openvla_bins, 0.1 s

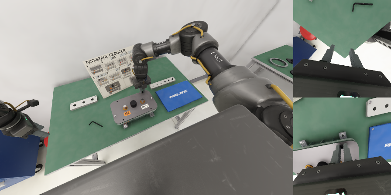R -31 -46 711, 0 57 82, 90 -36 25, 11. L -496 161 467, 1 57 82, 81 47 -33, 48. Base. Camera 667, 0 -57 -82

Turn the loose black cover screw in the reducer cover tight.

128 128 128 128 153 164 0 128 128 128 128 128 128 110 128 128 128
